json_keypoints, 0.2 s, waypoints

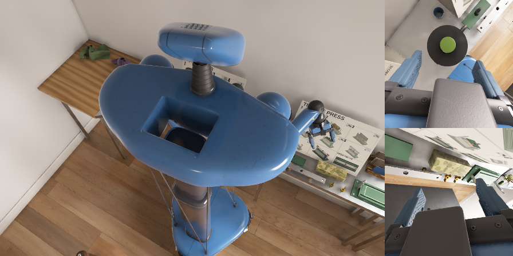R 432 -485 179, -21 -47 -86, 61 -75 26, 94. L 374 -112 304, 25 -41 -88, -89 -45 -4, 94. Base. Camera -506 -278 1549, 45 28 -85, 44 -89 -6
{"right": {"points": [457.4, -429.5, 282.5, 397.1, -442.7, 164.9, 466.7, -528.2, 194.0]}, "left": {"points": [343.8, -63.7, 409.1, 323.0, -138.0, 301.0, 424.5, -86.8, 306.1]}, "base": [0.0, 0.0, 0.000]}

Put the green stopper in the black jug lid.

{"right": {"points": [457.0, -428.8, 283.0, 396.8, -442.1, 165.3, 466.4, -527.5, 194.6]}, "left": {"points": [321.2, -31.5, 422.4, 305.7, -112.6, 318.5, 407.0, -61.4, 325.7]}, "base": [0.1, -0.1, 0.000]}
